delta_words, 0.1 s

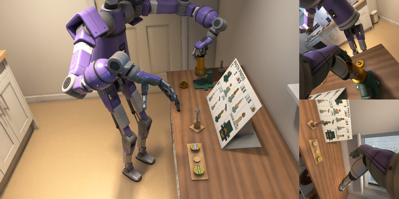R -24 642 806, 25 72 -65, 94 0 35, 96, tips 15 -12 123, 21 106 124, 4 106 125, -13 107 122. L 239 807 1437, -1 100 0, 98 1 21, 38, tips 25 -21 124, 24 -72 125, 6 -75 125, -11 -43 55. Base. Camera 1014, -6 61 79, 100 9 0

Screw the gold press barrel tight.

R down 1 near 1 tipaway 0t500500500 L right 1 near 4 tipright 1 open 1t499501500i499500500m500498500r500500500 B500500500
